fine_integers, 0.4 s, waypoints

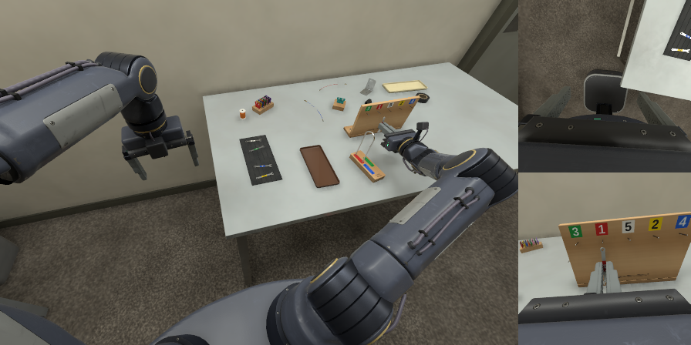R 521 -721 98, 98 -12 -15, -12 -99 0, 5. L 443 45 265, 0 0 -100, 0 -100 0, 110. Base. Camera 43 -29 680, 58 -22 -78, -35 -94 0
52116,-72127,9799,23177,-1382,20023,494,44339,4460,26511,-31403,0,29,11000,0,0,0

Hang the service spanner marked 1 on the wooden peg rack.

52374,-72011,9599,23187,-1388,20001,0,44389,4564,26510,-31411,0,15,11000,-19,-49,9
